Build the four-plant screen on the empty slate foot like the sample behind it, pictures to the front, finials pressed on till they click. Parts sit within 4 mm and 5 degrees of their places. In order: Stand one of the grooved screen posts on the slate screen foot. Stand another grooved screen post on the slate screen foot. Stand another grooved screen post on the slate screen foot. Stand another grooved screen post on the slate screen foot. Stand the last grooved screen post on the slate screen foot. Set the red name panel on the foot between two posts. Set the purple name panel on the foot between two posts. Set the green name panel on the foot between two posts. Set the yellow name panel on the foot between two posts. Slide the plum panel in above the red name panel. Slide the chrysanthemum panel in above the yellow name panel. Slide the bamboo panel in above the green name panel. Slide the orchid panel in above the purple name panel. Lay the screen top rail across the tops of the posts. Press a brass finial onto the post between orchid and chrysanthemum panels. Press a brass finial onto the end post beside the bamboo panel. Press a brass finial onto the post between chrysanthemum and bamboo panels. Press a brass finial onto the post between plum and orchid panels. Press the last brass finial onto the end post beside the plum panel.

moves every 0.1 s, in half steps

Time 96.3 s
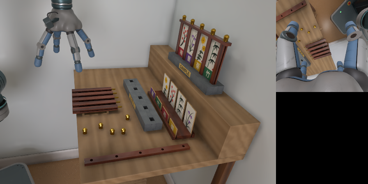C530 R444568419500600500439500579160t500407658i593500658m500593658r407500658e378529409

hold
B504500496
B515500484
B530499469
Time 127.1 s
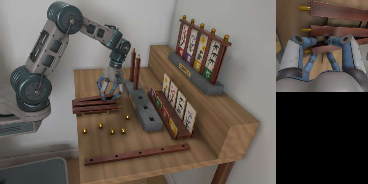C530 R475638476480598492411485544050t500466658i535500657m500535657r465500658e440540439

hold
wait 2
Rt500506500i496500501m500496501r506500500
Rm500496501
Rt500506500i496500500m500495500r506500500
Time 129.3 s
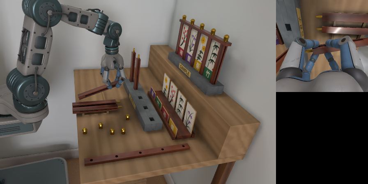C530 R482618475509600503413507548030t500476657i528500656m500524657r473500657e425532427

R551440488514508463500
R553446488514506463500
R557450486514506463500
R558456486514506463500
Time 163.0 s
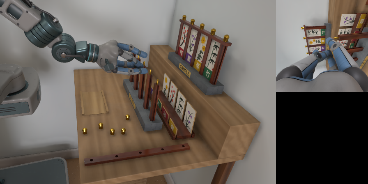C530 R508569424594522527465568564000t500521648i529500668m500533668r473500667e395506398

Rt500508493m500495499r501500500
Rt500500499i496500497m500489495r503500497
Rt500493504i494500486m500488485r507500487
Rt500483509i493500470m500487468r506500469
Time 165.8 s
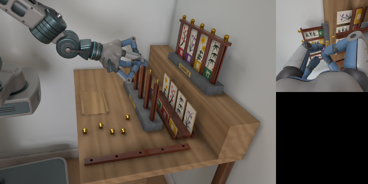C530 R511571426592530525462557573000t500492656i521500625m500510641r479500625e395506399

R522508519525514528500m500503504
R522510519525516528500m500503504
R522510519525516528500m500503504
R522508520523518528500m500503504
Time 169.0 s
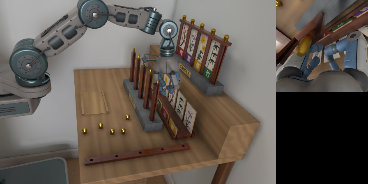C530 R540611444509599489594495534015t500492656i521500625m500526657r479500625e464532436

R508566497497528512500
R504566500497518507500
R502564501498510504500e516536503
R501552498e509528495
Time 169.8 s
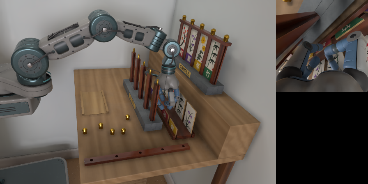C530 R541628444503599486597501522015t500492656i521500625m500526657r479500625e472544439

hold
R501500498
R501508498
R501516498
R500526500501500498500
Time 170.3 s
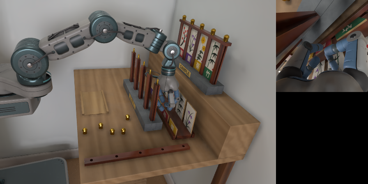C530 R541630444503599487597500522015t500492656i521500625m500526657r479500625e472544439

R500530500
R498524499
R500516500
hold
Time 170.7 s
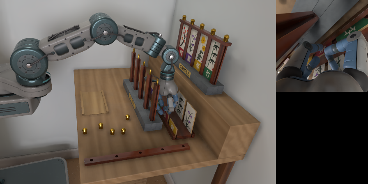C530 R541635444503599487597500522015t500492656i521500625m500526657r479500625e473546438

R500502500
hold
hold
Rt500508496m500494501
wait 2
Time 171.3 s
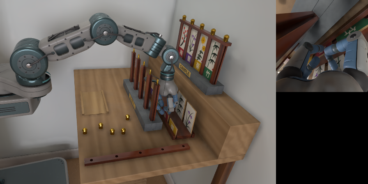C530 R541635444503599487597500522006t500498654i521500625m500522658r479500625e473546438

Rt500502498m500494500
Rt500502498m500494500
hold
Rt500504497m500494500
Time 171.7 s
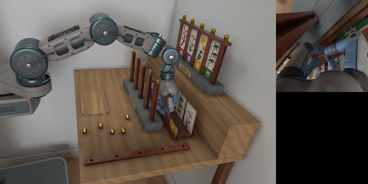C530 R541635444503599487597500522002t500499652i521500625m500519659r479500625e473546438

Rt500505497
Rt500505497m500493499
Rt500506497m500492498
hold
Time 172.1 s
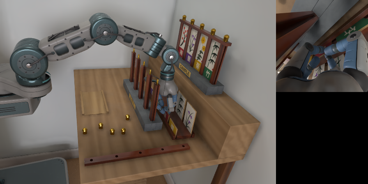C530 R541635444504599487597499522000t500500652i521500625m500520661r479500625e473546438

hold
R500492500
R500480500
R500456500
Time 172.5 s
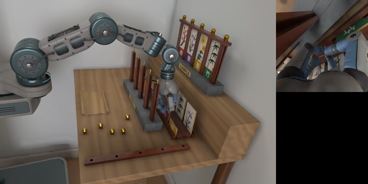C530 R541633444504599487597499522000t500501651i521500625m500520662r479500625e472545438

R497436501
R499418506
R502408516498500499500
R502406536499500497500
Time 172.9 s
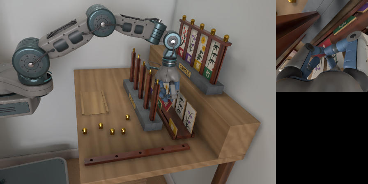C530 R541617445504599487597499522000t500502651i521500625m500519662r479500625e470538440

R497410556500498496500
R490418572501498494500
R481428583501498492500
R467438590503498488500e459470532
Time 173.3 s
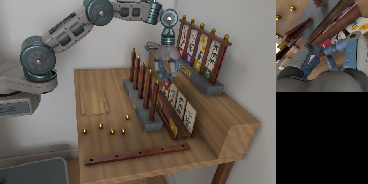C530 R539600459509599488597494524000t500502651i521500625m500519662r479500625e466531450

R456444590505498485500e447468516
R445448585505496483500e436466502
R439452584506496481500
R432456584506496481500
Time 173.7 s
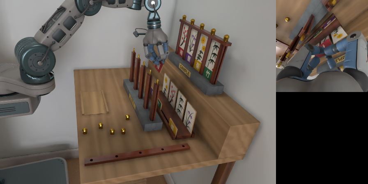C530 R529588478522597492595481525000t500502651i521500625m500519662r479500625e453524452

R429458582506496481500
R426460583506496481500
R427464581506496481500
R429472571505496483500
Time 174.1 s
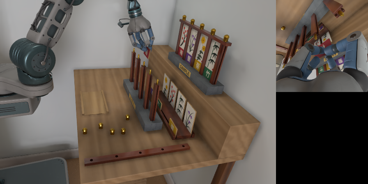C530 R514580496536593497590466527000t500502651i521500625m500519662r479500625e439518453

R436480557505496485500
R449490536503496488500
R466498518502498495500
R485502504
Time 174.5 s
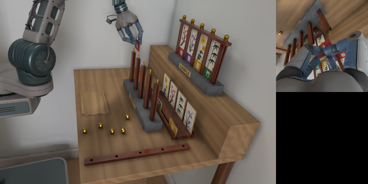C530 R504577504544590500586458528000t500502651i521500625m500519662r479500625e431515452

hold
hold
hold
R502504501
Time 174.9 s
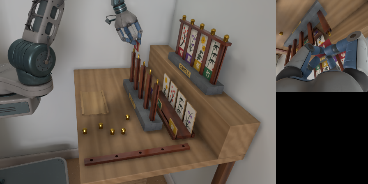C530 R503578504544590500586458528000t500502651i521500625m500519662r479500625e431515452

R502512501
R501520498501500503500
R500526500
R500526500e502510496
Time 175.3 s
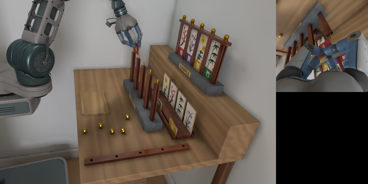C530 R503582504543590500587459528000t500502651i521500625m500519662r479500625e432515452

R500524500e503514499
R500516500
R500512500
R500514500
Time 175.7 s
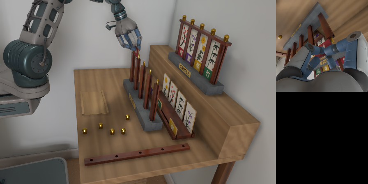C530 R503586505543590501587459528000t500502651i521500625m500519662r479500625e432517452

R500514500
hold
R501502498
hold
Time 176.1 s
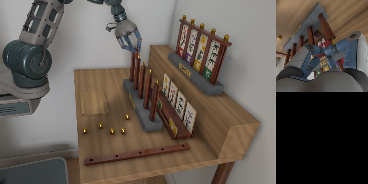C530 R504587504543590500587459528000t500502651i521500625m500519662r479500625e432518451

hold
hold
R497514501501502498500
R497532501
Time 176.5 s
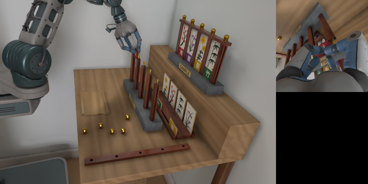C530 R503589504543590500587458527000t500502651i521500625m500519662r479500625e432518451

R498556499
R501576498
R500590500
R500594500
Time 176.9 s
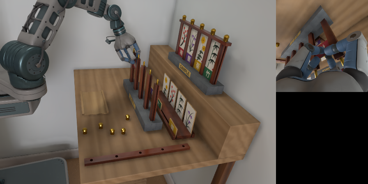C530 R503605504544590500587458527000t500502651i521500625m500519662r479500625e433521453

R498594499501500498500
R498590499502500495500
R498580499
R499564497502500496500e504530511
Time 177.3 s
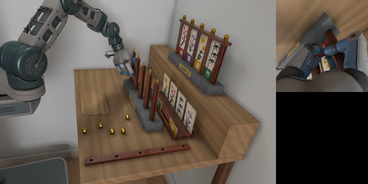C530 R503623504546589500586456526000t500502651i521500625m500519662r479500625e436527457

R500542500
R500522500
R500510500
hold
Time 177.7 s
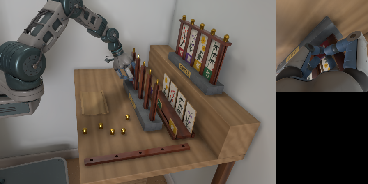C530 R503628504547588501585455526000t500503651i521500625m500519662r479500625e436531458

hold
hold
hold
Rt500487508m500505500
Rt500480511m500506500
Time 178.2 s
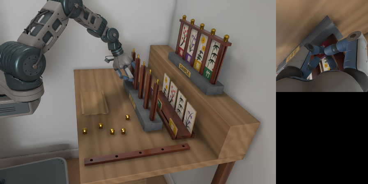C530 R503628504547589501585455526000t500501652i521500625m500520662r479500625e436531458

Rt500477511
Rt500494502m500504499
Rt500506497m500504499
Rt500510495m500504499
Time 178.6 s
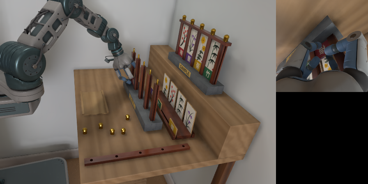C530 R503628504546589501585455526020t500488659i521500625m500527661r479500625e436531458

Rm500503499
Rm500501498
Rm500499498
Rt500501500m500498498
hold
Rm500499499
hold
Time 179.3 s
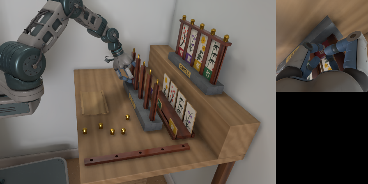C530 R503628504547589501585455526015t500492657i521500625m500526658r479500625e436531458

R500496500
R500486500
R495470498
R488452493
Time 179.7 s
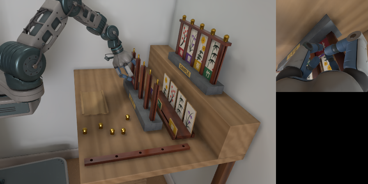C530 R503624504547589501585455526015t500492657i521500625m500526658r479500625e435529457

R476434485
R464422473
R460416463499500502500
R462416453498502505500
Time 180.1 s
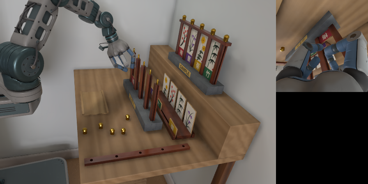C530 R495607498546589501585455526015t500492657i521500625m500526658r479500625e428520448

R475418447497502507500
R498420445495502511500
R525426448494502513500
R555438454495504517500
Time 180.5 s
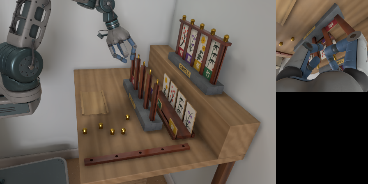C530 R496591487539592498589463526015t500492657i521500625m500526658r479500625e425513438

R581456466494504519500
R597478477494504519500
R601504490492504518500e590542559
R598526500492504518500e596554569
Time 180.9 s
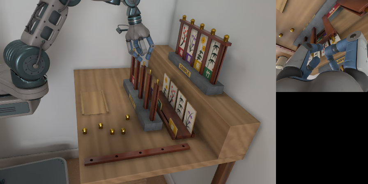C530 R515588482525597493594477525015t500492657i521500625m500526658r479500625e440518444

R589550511493504516500e593560572
R575568518494504515500
R553584519494504513500
R533594519495504511500
